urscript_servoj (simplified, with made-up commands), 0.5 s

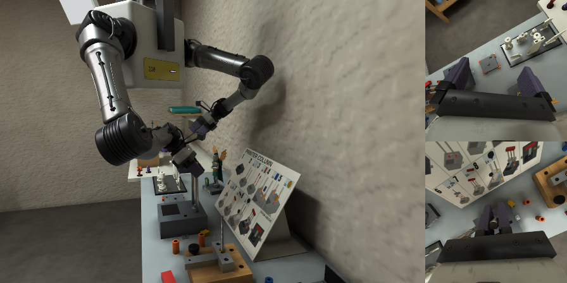R joints 40 25 -114 125 -13 -88 -88, 244 -16 223, 59 25 -77, 39 -92 0, 11. L joints 78 -14 144 141 -90 -59 65, 57 278 322, -65 -40 -64, -20 91 -37, 94. Torso joints 700. Camera 725 -807 505, -46 87 -18, 88 47 0
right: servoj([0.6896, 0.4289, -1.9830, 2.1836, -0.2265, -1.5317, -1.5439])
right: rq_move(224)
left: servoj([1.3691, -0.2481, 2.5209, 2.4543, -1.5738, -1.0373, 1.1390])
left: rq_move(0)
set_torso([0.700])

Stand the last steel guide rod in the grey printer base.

right: servoj([0.6787, 0.4266, -1.9901, 2.1484, -0.2388, -1.5087, -1.5356])
right: rq_move(255)
